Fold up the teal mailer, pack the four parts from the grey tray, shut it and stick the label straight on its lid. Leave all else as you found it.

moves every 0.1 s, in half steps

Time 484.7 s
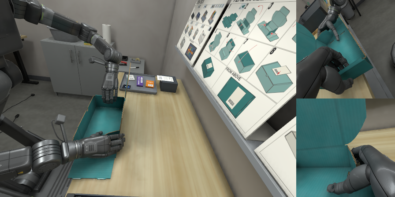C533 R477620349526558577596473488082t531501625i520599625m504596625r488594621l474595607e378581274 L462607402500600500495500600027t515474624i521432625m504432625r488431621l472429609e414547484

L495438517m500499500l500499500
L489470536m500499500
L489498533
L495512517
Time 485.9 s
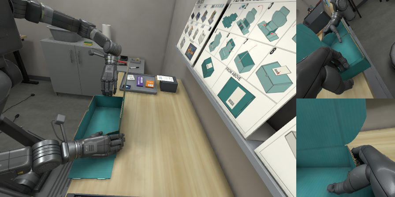C533 R477620349526558577596473488081t531501625i521599625m504596625r488594621l474595607e378581274 L460601407500600499495501600029t514476624i521432624m504431625r488430622l472428609e411544489

hold
Li500496502
L500504503t501505500i500489502m500494501r500494500l500495500
L500488503t501510500i500483501m501487501r500490500l500492500
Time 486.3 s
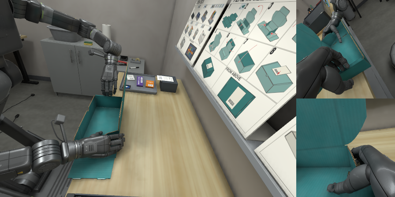C533 R477620349526558577596473489081t531502625i521598625m504596625r488594621l474595607e378581274 L460601407500600500495500600031t515476624i521431625m504430626r488429622l473427609e411544489

Rt484494499m500502500r500505500l498504498 L502480483501494501500i500482500m501487500
L509488443501478501500t500506500i500490499m500493499l500495500
Rt484496499m500499500r500500501l498501500 L512502410501466501500i500501499m500500499l500497500
Rr500495500l499496502 L511510396500460500500i500505500
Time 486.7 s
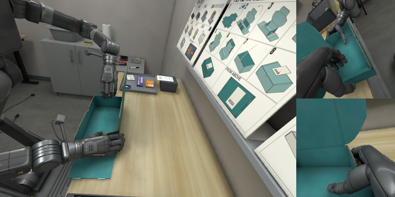C533 R477620349525558577596473489081t531502625i521599625m504598625r488598621l473598605e378581274 L461599398499600501483499599053t515486624i521416625m504418625r488421622l473419609e415544485

L510522406499462499500i500505500m500502500e536516446
Rt484497500i500499500m500499500r499495500l499495502 L508548432499470499500e523526451
Rt484495500m500503500r499504500l499503499 L507572460500480500500e508536464
L505586483500490500500e496542475
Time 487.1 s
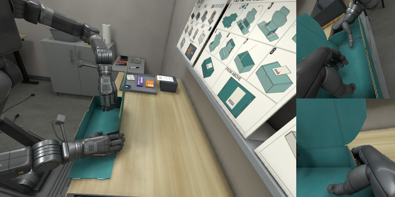C533 R477620349526558577596473488081t531501624i521598625m504596625r488594621l474597606e378582275 L463608384499600500463499593050t515486624i521420625m504420625r488421622l473418609e420549475

L501578496
Rt484498500i500499500m500497500r500493500l499495502 L501552501
Rt484495500i501500500m499500500r500497501l499496502 L500530500499500499500
Rt484494500i500501500r500502500l499501500 L500518500
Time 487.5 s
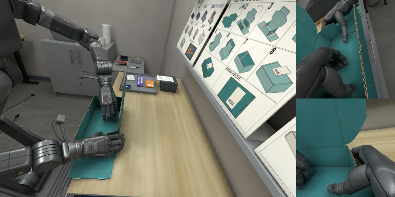C533 R477620349526558577596473489081t531501625i521597625m504597625r488595621l474597606e378581274 L463619383499600500461500592050t515486624i521421625m504421625r488421622l473418609e419554472

Rt484498500i500499500m500498500r499495500l499495502 L500518503
hold
L499518504t500498500
R497522500 Lm499499501
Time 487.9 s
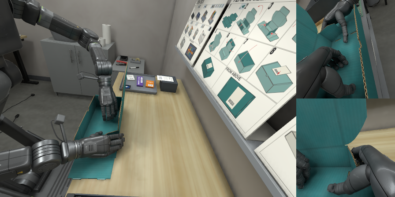C533 R477620349526558577595472489079t530501625i520597625m504595625r488593621l475592608e378582274 L463619383500600500461500592051t515487624i521422625m504421625r488421622l473418609e419554472

Lt500497500i500498501
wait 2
Lm500498501
L499520504t500496500
Li501497500
Lt500496501
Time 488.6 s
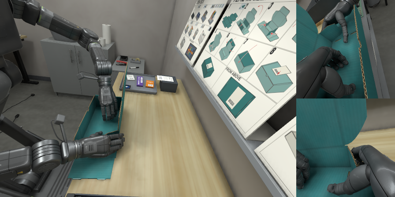C533 R477620349526558577595472489079t531501625i520597625m504595625r488593621l475592608e378581274 L463619383500600499461501592051t515487624i521421626m504421625r488421622l473418609e419554472

hold
Lt500496501
Lt500495500i499500500
hold
Lm500498501
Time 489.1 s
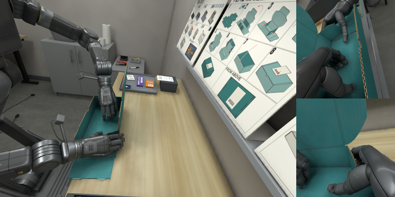C533 R477620349526558577595472489079t531501625i520597625m504595625r488593621l475592608e378581274 L463619383500600500461500592051t515487625i521419626m504421625r488421622l473418609e419554472

R503500500499500501500t489496500i501500500r500499501l497501500 Li500501500
R497500500t488493500i500504500m500504500r500502501l498502500
R498494496493496502500t488488499m500509500r500512501l498506497
R502486486485492505500t490487498i500505500m500511500r500511500l499511495 Li500502500m500497501
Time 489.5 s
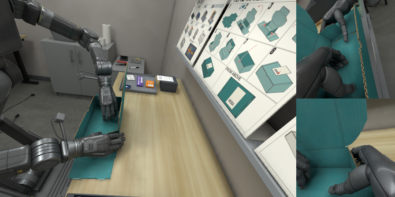C533 R477618349524560576596474490090t525496625i521601625m504601626r488600622l474594607e377582274 L463619383500600500461500592051t515487625i521420626m504421625r488421622l473418609e419554472

R510476471476488508500t489486497i500504500r500509499 L499520504t500494500
R512476454473484508500t489491497i500504499r500505499l498509496 Lt500494499
R512478443472480507500t495497499l499504498 Lt500493499
R510482436472480510500t499501500
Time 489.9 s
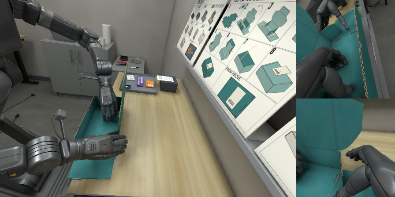C533 R478614339513574567598479505096t513485622i521605624m504607626r488607621l472603603e384571265 L463619383500600499461501592051t515487624i521420625m504422625r488421622l473418609e419554472

R509482435472480510500 Lm500496501
R510480436472480510500t502502501
R503486446473478505500t501510502i500495501m500495500r500494500l500496502 Lt500492500i499502500
R493492464476474500500t501511502i500489501m500489500r500489500l500492504 Lm499495501
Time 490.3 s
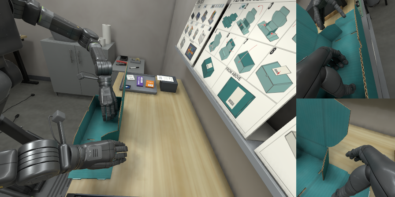C533 R479612327500585553597486522095t515493624i521601626m504604625r488603621l472602604e390557258 L463619383500600499461501592051t515487624i521420625m504422625r488421622l473418609e419554472

R482502478479470494500t500508501i500488501m500488500r500488500l500492504 Lt500491500
R478504485480468490500t500505500m500490500r500495500 L499518504t500491499
R477504487480468490500t500504500i501499499m500495500r500496500l500496502 Lt500491499i500503500
R477504487480468490500t500501500m500500499 L499518504
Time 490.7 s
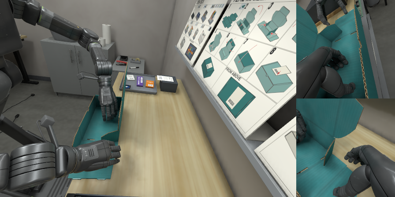C533 R474613323496592540589485544077t515500625i521592626m504592625r488594621l472595607e389555256 L463619383500600499462501592049t515485624i521421625m504421625r488421622l473418609e419554472

R478502488480468490500t500510501i500495500m500498500 Lm500495501
R478502488480468490500t500502500i500499500m500499500
R480500490480468490500t500508500i500496500m500497500
R480500490480468490500t500497499i500502500m500501500
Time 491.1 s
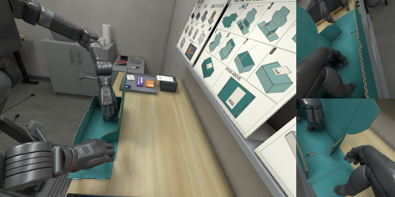C533 R469613320496597526575486564069t515506625i521589625m504591625r488593621l472594608e389553255 L463619383500600499461501592049t515485624i521420625m504420625r488421622l473418609e419554472

R482502511483476492500m500501500
R488508551487492493500 Lt499494500
R492510580490508493500
R489502577490520496500t500499500 Lt500495500
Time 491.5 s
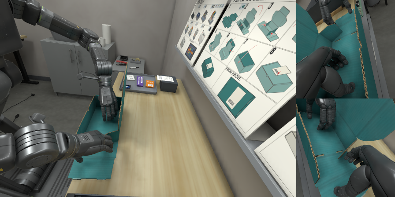C533 R467615329500599516573489568074t515503624i521591626m504592625r488593621l472594608e391554257 L463619383500600499461501592049t515484624i521421625m504420625r488421622l473418609e419554472

R484492562490524499500 Lm500497501
R481488550490526502500 Li500503499
R485490546492526500500 Lt499496500
R493492543494528495500
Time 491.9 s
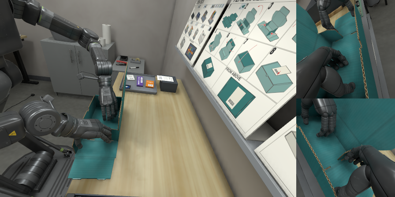C533 R464613339502599510583493555075t515502624i521591626m504592625r488593621l472594608e392559260 L463619383500600499461500592047t515484624i521423625m504420625r488421622l473418609e419554472

R500494541495528490500 Lt499497500i500498500m500498501
R502496540495528487500 Li500497501
R504498537495530487500
R503498538497530489500 Lt499498500
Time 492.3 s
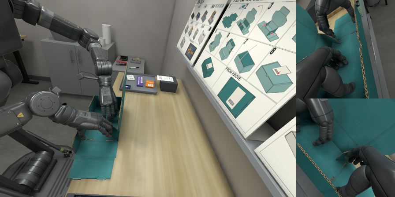C533 R464612346512599506592487537075t515502624i521591626m504592625r488593621l472594608e392568267 L463619383500600499461500592049t515484624i521421625m504420625r488421622l473418609e419554472

R509498538497532489500i500501499
R516500539498534487500 Lm500499501
R524502539501538487500 Lt499499500
R529502540501540487500i501502500e516544577
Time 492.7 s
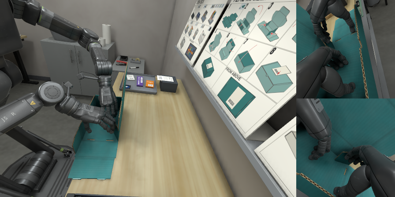C533 R468612353521598502597479514074t515502624i521592625m504591625r488593621l472593608e393578279 L463619383500600499461501592049t515484624i521421625m504420625r488421622l473418609e419554472

R526502534501534490500 Li500499500
R516500521500518494500i500500501 Lt499499500
R506500505m500502500 Lt499500500
Li500499500m500500501
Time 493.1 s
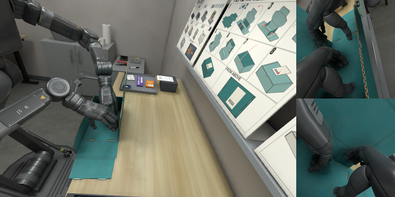C533 R470612357524597499597476502074t515502624i521592626m504590625r488593621l472593608e396582288 L463619383500600499461501592049t515484624i521421625m504420625r488421622l473418609e419554472

R497500492500492503500m500504500
R486500477499480507500
R477498463498468511500 Lt498500501i500499500
R471498457496462513500 Lt498501501
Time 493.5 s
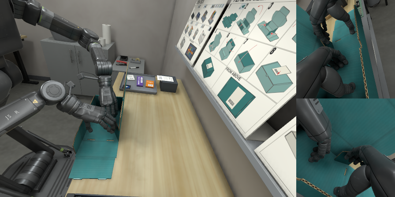C533 R468612353520598501597480514075t515502624i521592626m504593625r488593621l472593608e394579281 L463619383500600499461501592049t515485624i521420625m504420625r488421622l473418609e419555472

R474498452496460513500m501501500
R483500441496460513500m500499500 Li500501500
R494500432496460513500
R500500429496458513500 Lt498501500
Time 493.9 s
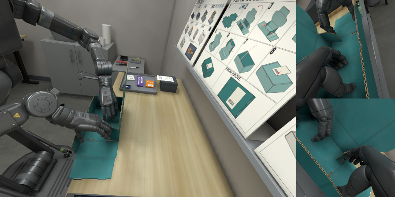C533 R463612340510599503590490543075t515503624i521592626m504593625r488593621l472593608e391567266 L464619382500600499461500592049t515485625i521421625m504421625r488421622l473418609e419554472

R494498429496462510500m500499500 Lm501499501
R479500429497468506500
R463504431500472503500 Lt498501500
R456506433500474500500
